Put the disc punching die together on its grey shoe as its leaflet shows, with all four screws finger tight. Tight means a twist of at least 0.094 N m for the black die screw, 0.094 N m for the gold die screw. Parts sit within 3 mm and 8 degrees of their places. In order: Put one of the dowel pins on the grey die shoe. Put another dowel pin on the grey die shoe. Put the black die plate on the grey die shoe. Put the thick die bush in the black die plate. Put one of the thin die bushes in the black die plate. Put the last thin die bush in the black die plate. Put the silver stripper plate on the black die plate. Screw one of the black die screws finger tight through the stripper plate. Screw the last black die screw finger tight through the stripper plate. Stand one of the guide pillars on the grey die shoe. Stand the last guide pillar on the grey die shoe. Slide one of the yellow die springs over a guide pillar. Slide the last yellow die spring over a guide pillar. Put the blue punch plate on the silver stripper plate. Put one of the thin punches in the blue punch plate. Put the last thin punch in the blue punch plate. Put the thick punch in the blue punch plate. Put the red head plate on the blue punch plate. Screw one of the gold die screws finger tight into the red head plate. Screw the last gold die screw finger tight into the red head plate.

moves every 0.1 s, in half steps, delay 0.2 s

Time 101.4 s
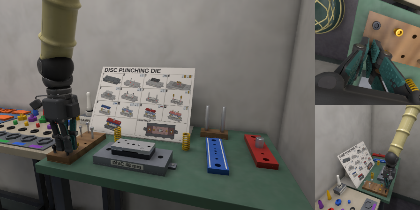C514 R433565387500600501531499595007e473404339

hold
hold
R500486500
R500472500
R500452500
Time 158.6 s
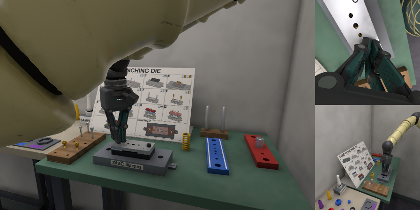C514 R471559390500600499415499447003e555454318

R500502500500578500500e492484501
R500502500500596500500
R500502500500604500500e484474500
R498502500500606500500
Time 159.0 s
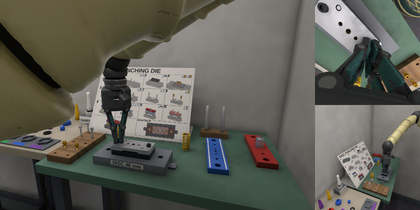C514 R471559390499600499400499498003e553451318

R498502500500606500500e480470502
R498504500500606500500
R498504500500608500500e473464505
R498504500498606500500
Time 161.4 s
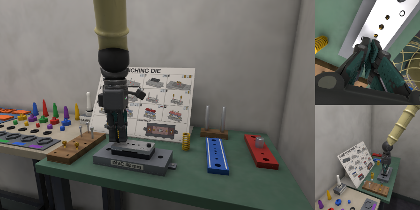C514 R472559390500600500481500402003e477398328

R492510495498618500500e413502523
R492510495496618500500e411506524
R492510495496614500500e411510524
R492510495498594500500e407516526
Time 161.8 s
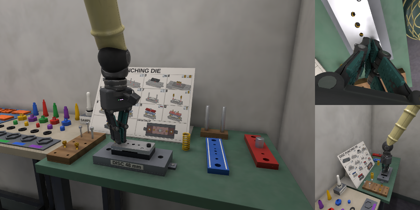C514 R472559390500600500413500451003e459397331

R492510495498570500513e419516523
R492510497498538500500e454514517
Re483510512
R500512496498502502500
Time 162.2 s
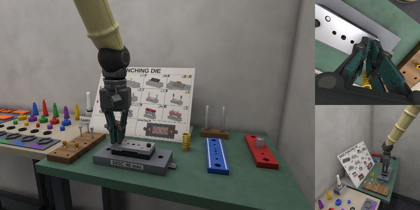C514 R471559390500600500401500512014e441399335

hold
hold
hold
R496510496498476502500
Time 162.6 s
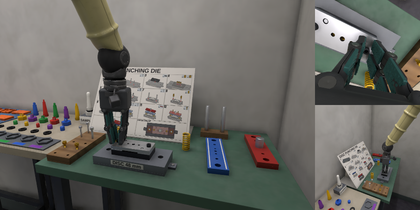C514 R471559390500600500401500515018e439399335

R496508496498446502500
R498508496500416502500
R498508498500394502500e585494491
R498508498500384502500e592498490
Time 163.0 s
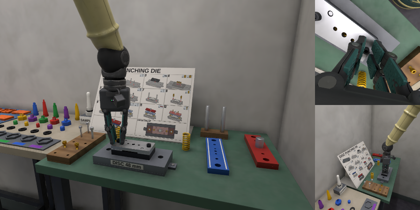C514 R471559390500600500402500479018e446398334

R498508500500382502500e592500490
R496508500500382502500e591504492
R496506500500382502500e591508492
R498504500500380500500
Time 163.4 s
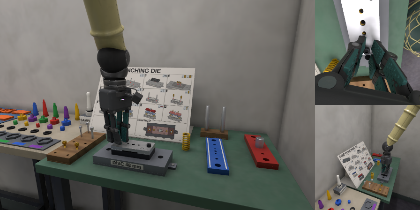C514 R471559390500600500443500418018e459397331

R500500500500382500500e592514486
R498500500500386502500
R500500502502384502500
R502500500502386500500e596528484
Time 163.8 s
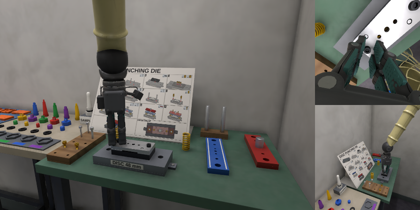C514 R471560390500600499528499404019e478399329

R500498500500384500500
R500498500500384500500
R502500500500384500500e600548487
R500500500500384500500
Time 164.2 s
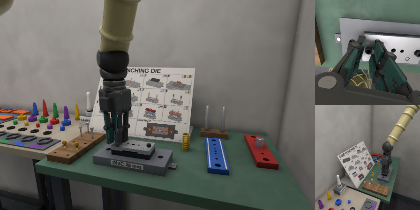C514 R471560390500600499591500459019e500405325

R500500502502384500500e596558488
R500500502502386500500
R498498500500386500500e578560490
R498498500500386500500
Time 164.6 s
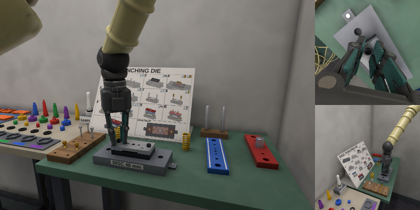C514 R471560390500600500585500553019e525419321

R500500500500388500500e563558493
R500500500500390500500
R498502500500390500500e549552495
R498500500500392500500
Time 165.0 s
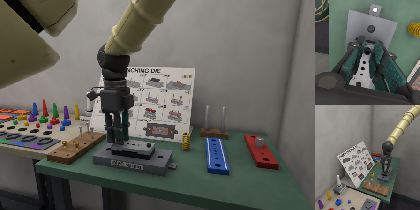C514 R471560390500600500517500599019e538432319

R500500500500394500500e536546498
R500498500500396500500
R500500500500394500500e530542497
R498500500500394500500
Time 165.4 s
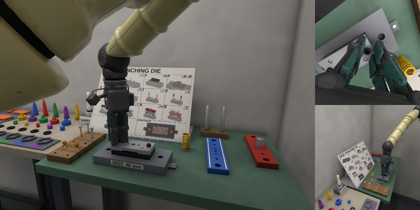C514 R471560390499600499449500586019e545439319

R500502500500394500500e524536499
R500500500500394500500
R498500500500394500500e520530500
R498498500500398500500
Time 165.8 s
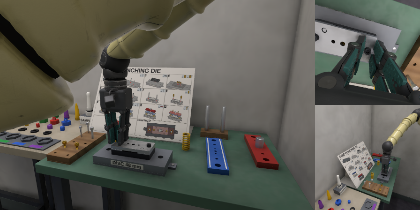C514 R471560390499600499403500523019e550447318

R500500500500414500500
R500500500500436500481e512520497
R498500500500464500500
hold
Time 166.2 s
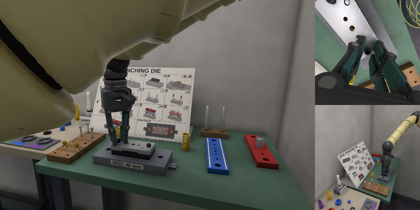C514 R471560390500600499412499452016e554454318

hold
hold
hold
R500500500500524500500
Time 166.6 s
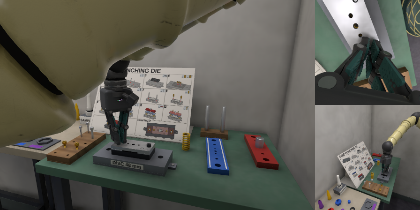C514 R471560390500600499415499447006e554454318

R500500500500552500500
R500500500500578500500e492482499
R500500500500596500500
R498500500500604500500e484472500
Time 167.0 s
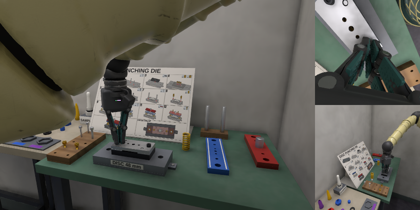C514 R471560390499600499404499471005e553453318

R498500500500604500500
R498500500500606500500e480468502
R498500500500606500500
R498500500500606500500e474464503
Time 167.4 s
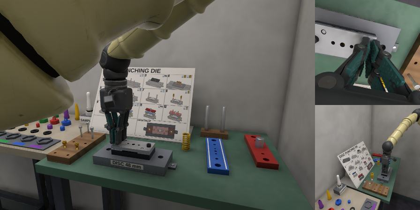C514 R471560390499600500416499554004e549445318

R498502500500606500500
R498502500500606500500e468460502
R498502500498608500500
R498502500498610500500e457454507
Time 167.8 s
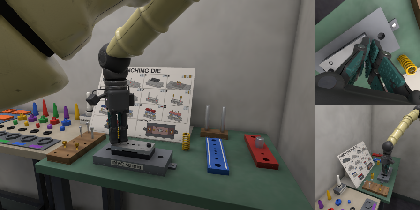C514 R471560390499600500470500596004e545439319

R498502500500610500500
R498502500500610500500e445448508
R496504500498614500500e438446511
R496504500498614500500e430444513
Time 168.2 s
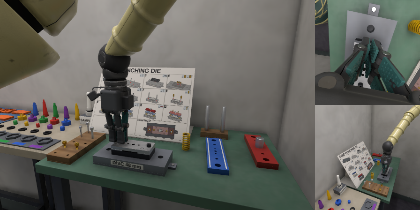C514 R471560390499600500559500581004e533426320

R496504500498614498500e420442513
R496504500498616498500
R496504500500616500500e406444516
R496504498500618500500
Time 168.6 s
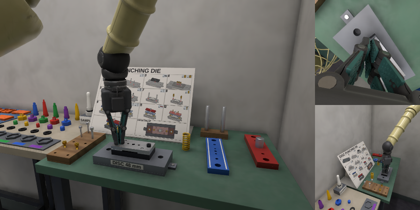C514 R471560390500600500600500508004e516414322

R496506498498616500500e399456519
R494506497498616500500
R494506497498616500500e397468521
R494506497498616500500
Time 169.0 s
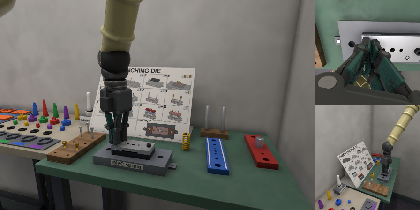C514 R471560390500600500570500428003e495404325

R494506497498614500500e405480522
R494506497498614500500
R494506497496616500500e411492521
R492506497496616500500
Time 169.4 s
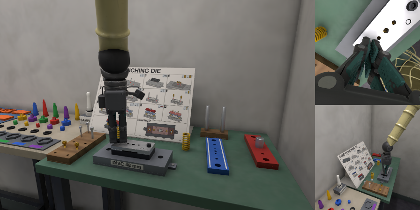C514 R472560390500600500501500400003e480399328

R492508495498616500500e415498521
R492508495498616500500e419502521
R492508495498616500500e415506521
R492508497498612500500e417510521
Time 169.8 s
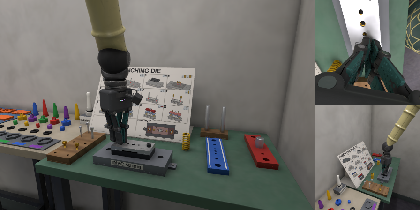C514 R472560390500600500424500435004e461397331

R492508497498592500500e425512522
R492508497498566502513e425516520
R492508497498536502500e446514516
hold
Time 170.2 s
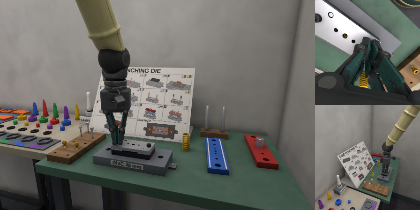C514 R472559390500600500400500505004e445398334

hold
hold
hold
hold
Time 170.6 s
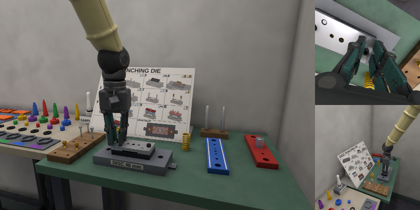C514 R471560390500600500401500515018e437400336

R498506498498474502500
R498506498498446502500
R498506500500416502500
R498506502500394502500e586492489
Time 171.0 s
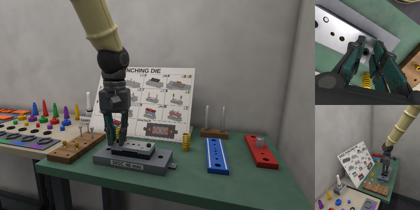C514 R471560390500600500400500503019e439400336

R498506502500382502500
R498504502500382502500e592498490
R496504502500382502500
R498504502500382500500e590506490
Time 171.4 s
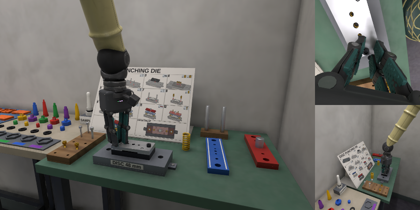C514 R471560389500600500434500425019e458397332

R498504500500384500500
R500504500500384502500
R498502500498382500500e594520488
R498502500500382500500
